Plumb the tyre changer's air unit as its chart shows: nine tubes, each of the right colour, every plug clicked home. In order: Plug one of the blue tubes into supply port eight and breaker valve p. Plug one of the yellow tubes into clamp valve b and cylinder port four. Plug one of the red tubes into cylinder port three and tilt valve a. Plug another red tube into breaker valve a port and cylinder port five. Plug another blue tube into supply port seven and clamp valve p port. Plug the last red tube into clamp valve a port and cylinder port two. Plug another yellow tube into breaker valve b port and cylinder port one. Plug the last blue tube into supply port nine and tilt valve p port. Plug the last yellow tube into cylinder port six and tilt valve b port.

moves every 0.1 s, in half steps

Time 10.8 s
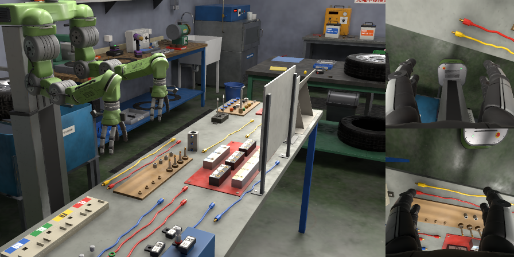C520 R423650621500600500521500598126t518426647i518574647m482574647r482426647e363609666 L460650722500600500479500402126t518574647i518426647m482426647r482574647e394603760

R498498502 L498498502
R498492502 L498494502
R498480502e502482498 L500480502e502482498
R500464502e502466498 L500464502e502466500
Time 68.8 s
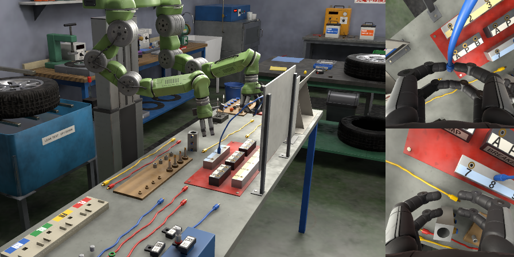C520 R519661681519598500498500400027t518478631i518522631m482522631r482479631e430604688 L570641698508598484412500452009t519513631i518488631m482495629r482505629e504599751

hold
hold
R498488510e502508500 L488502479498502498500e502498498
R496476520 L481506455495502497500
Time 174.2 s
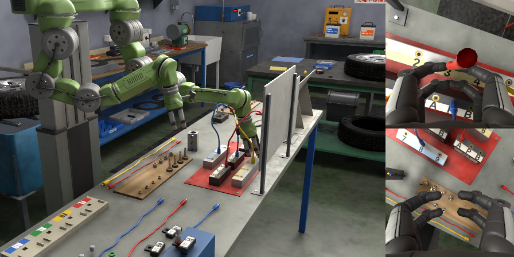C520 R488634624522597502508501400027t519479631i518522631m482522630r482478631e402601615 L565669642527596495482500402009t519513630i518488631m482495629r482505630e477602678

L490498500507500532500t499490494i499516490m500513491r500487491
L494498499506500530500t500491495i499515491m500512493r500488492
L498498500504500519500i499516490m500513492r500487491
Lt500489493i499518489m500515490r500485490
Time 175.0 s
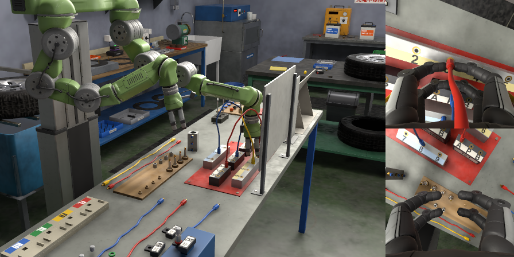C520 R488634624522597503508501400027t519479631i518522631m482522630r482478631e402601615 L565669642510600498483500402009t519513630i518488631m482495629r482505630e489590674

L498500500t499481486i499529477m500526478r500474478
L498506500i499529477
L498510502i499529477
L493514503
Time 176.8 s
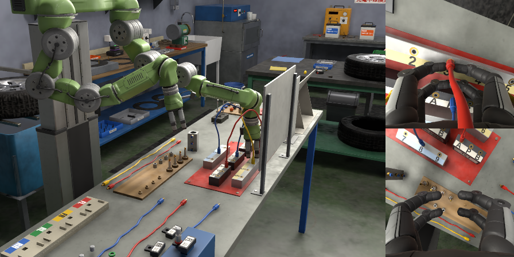C520 R488634624522597503508501400027t519479631i518522631m482522630r482478631e402601615 L565672642510599498483500402009t517513630i518488630m482495629r482505629e489591674

hold
Lt501488492i500519488m500517488r500483488
Lt500498499i500504499m500504499r500496499
L496498501t500501500i500499500m500499500r500501500
Lt500502500
Lt500503500i500497500m500498499r500501499
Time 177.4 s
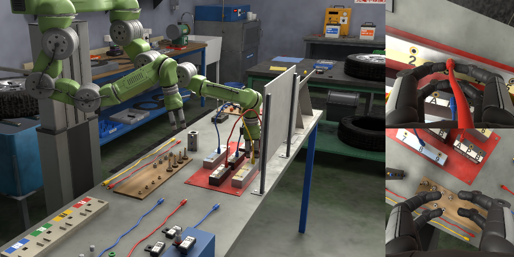C520 R488634624522597503508501400027t519479631i518522631m482522630r482478631e402601615 L564672642510599498483500402011t517514630i518487631m482493630r482507630e489591674

L498498502t500503500i500497500m500498499r500502499
Lt500507500i500493500m500490500r500510500
Lt501507501i500493500m500487501r500514501
Lt501504500r500512501
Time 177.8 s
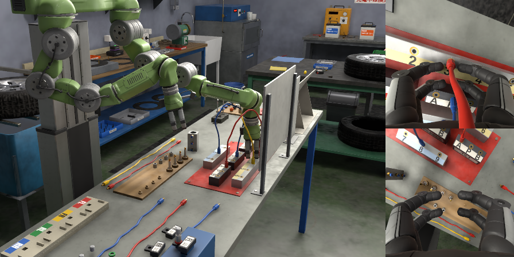C520 R488634624522597503508501400027t519479631i518522631m482522630r482478631e402601615 L565672642510599498483500402025t518522631i518481631m482484630r482516630e489591674

Lt501501500m500493501
Lr500503500
hold
Lm500499500
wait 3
L496490501
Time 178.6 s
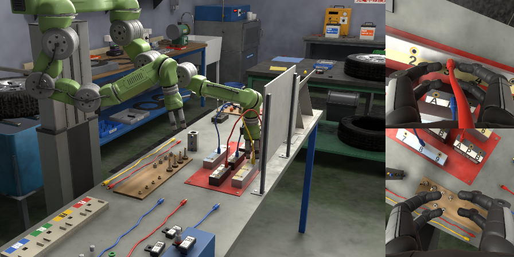C520 R488634624522597503508501400027t519479631i518522631m482522630r482478631e402601615 L565672642510599498483500402027t518522630i518479631m482479631r482521631e489591674

L491470502498498498500
L489450512499496494500
L488432534498492489500
L496426556500490490500
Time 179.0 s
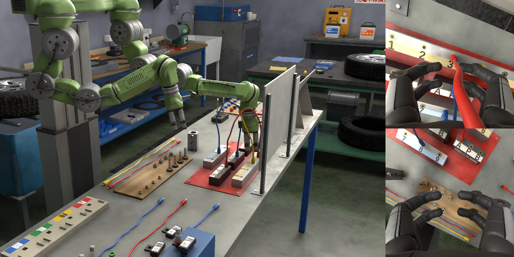C520 R488634624522597503508501400027t519479631i518522631m482522630r482478631e402601615 L563663645515599498486500401027t518522630i518479631m482479631r482521631e483593677

L514440577503492497500
L531460589505494503500
L543470594506496508500
L538476578506498508500
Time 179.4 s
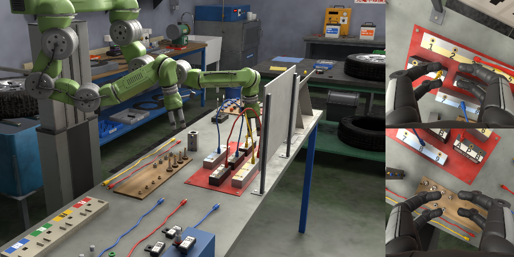C520 R488634624522597503508501400027t519479631i518522631m482522630r482478631e402601615 L568654661515599500490502401027t518522630i518479631m482479631r482521631e486589684

L519484543
hold
Lm500494501
L495486505502500498500m500492501
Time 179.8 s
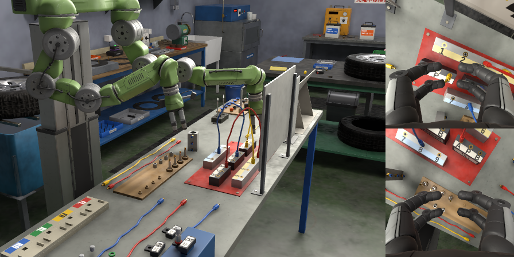C520 R489634624522597503508501400027t519479631i518522631m482522630r482478631e402601615 L572653668513599502491503400027t518522630i518479631m482484630r482521631e488587686

R496498501 Lm500491501
Lm500490501
Lm500490501
Lm500489501
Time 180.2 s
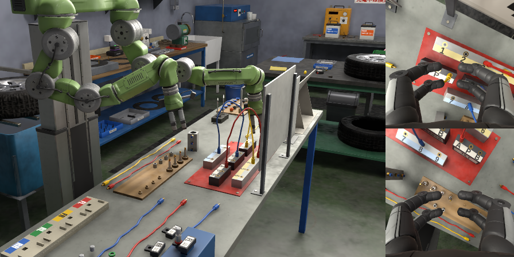C520 R488634624522597503508501400027t519479631i518522631m482522630r482478631e402601615 L571652668513599503492504400027t518522630i518479631m482482630r482521631e488588686

L499484504m500489501
L497478503m500489501
L497474505m500489501
L499472506
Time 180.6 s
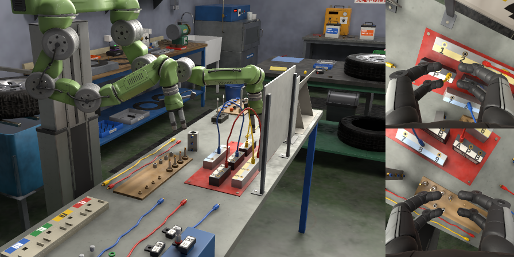C520 R488634624522597503508501400027t519479631i518522631m482522630r482478631e402601615 L571652668513599502492503400027t518522630i518479631m482481630r482521631e487587686

L495498503500500500500m500488501
hold
Lm500489501
hold
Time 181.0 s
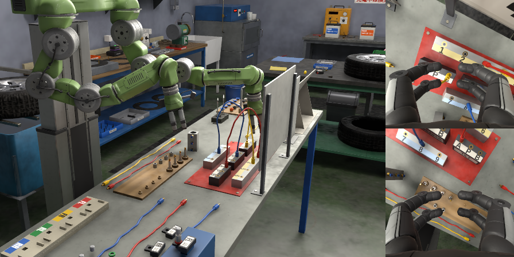C520 R488634624522597503508501400027t519479631i518522631m482522630r482478631e402601615 L571653668514599502493502400027t518522630i518479631m482476631r482521631e487588686

hold
L500488502m500493500
hold
Lm500494500
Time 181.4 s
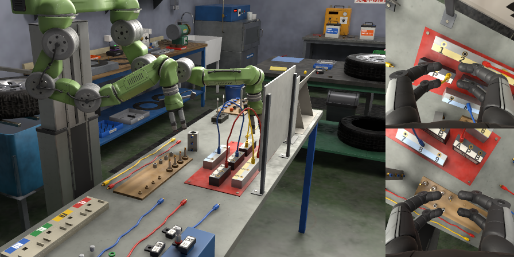C520 R488634624522597503508501400027t519479631i518522631m482522630r482478631e402601615 L571653668513599502493503400027t518522630i518479631m482476631r482521631e487588686

Lm500495501
hold
hold
Lm500496500
hold
hold
Lm500496501
hold
Lm500496501
hold
Lm500496500
hold
Lm500496500
hold
hold
hold
hold
hold
Lm500496500
hold
hold
hold
hold
Lm500496501
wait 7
Lm500495500
hold
hold
hold
hold
hold
hold
Lm500494501
hold
hold
hold
hold
hold
hold
